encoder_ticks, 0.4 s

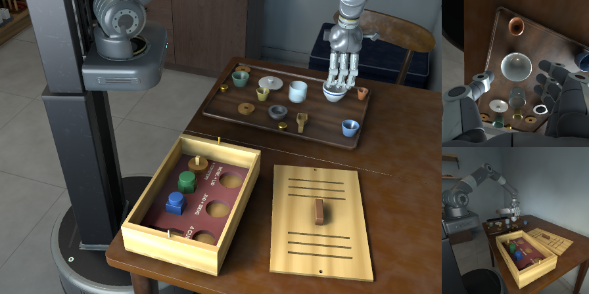R joints -25 52 -22 77 8 65 70, 705 147 105, -1 6 -100, -3 -100 -6, 89, tips 0 -57 176, 30 55 178, 0 55 178, -30 55 178. Torso joints 731. Base. Camera 357 -1231 936, -1 77 -64, 100 2 1
1764,2638,1796,2927,2138,2788,2844,89,0,-57,176,30,55,178,0,55,178,-30,55,178,731,0,0,2048

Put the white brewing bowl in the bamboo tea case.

1767,2639,1801,2933,2149,2772,2843,89,0,-57,176,30,55,178,0,55,178,-30,55,178,731,0,0,2048
